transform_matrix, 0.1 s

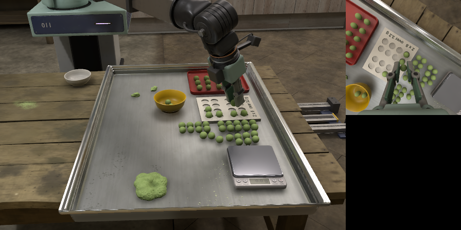R 627 525 70, -21 30 -93, 82 57 -1, 17. Camera 1375 340 494, -85 3 -53, 4 100 -2
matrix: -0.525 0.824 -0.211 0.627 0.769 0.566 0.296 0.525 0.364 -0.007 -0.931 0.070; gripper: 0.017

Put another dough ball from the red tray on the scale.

matrix: -0.487 0.853 -0.188 0.697 0.795 0.522 0.308 0.528 0.361 0.001 -0.933 0.069; gripper: 0.015
